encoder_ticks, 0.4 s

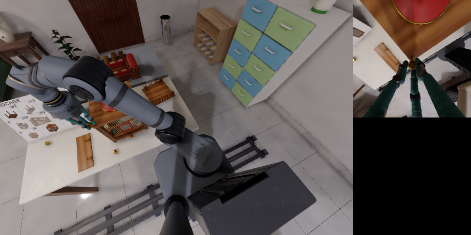R joints -30 -25 36 73 -24 84 -157, 440 434 307, 0 0 -100, 14 -99 0, 24. Torso joints 777. Base. Camera 1 142 873, 45 -20 -87, -41 -91 0
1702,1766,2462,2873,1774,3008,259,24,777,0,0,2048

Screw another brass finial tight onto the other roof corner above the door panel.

1704,1768,2463,2872,1775,3008,258,16,777,0,0,2048
